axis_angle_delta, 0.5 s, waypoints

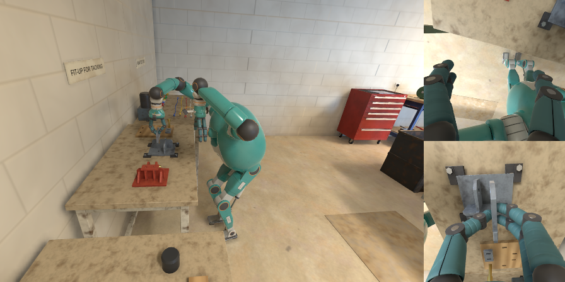R 526 44 138, 3 -1 -100, 98 -19 3, 1, tips 0 -10 145, 12 9 146, -12 8 147. L 335 307 224, 0 0 -100, 0 -100 0, 126, tips 0 75 145, 12 -74 147, -12 -74 147. Base. Camera 577 1198 619, -30 -85 -43, -95 31 5

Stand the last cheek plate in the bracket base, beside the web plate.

right position: 0.0 -0.1 -0.6; rotation: 0.82 -0.49 -0.30 0.5; gripper: 0.0; thumb: 0.0 2.9 -1.8; index: 0.0 -2.4 -1.3; middle: 0.0 -2.7 -1.6
left position: 0.0 0.0 0.0
base: 0.0 0.0 0.0
